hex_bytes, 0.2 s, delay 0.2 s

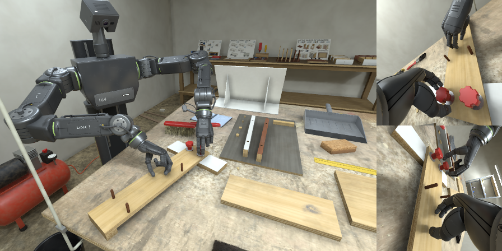R -109 431 513, 11 89 -44, 98 -2 22, 28, tips 12 19 104, 20 60 105, 6 60 105, -8 34 56, -18 33 50. L 38 416 635, 1 100 2, 5 -2 100, 42, tips 12 -12 105, 20 -66 106, 5 -66 106, -8 -34 55, -18 -33 50. Base. Camera 476, -1 45 89, 100 3 0

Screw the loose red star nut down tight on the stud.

800800800800800800A0E80080080080080080080080080080080080080080080080080080080781A33C7A4800800800800800800800800800800800800800800800800800800
